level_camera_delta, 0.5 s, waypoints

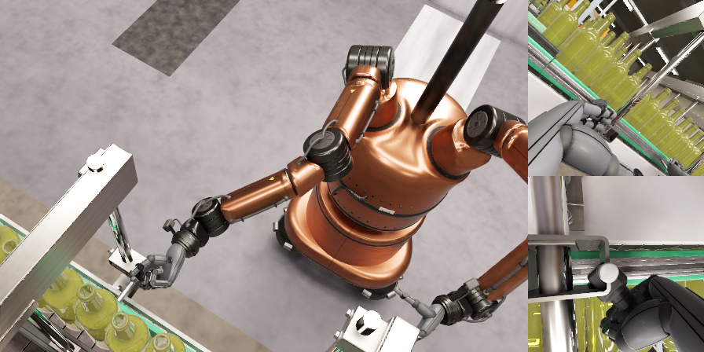R -155 1105 356, -85 -41 -33, 13 44 -89, 0, tips 13 32 101, 15 44 100, 5 37 56, -9 35 49. L 387 1090 293, -94 -15 30, 30 -1 95, 81, tips 13 10 103, 18 -89 104, 3 -89 105, -11 -90 102. Camera 2102, 9 87 48, 99 -10 0

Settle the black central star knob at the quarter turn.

R492494507489515507500t504525488i502487495m500500497r500501498 L499501500500500500500
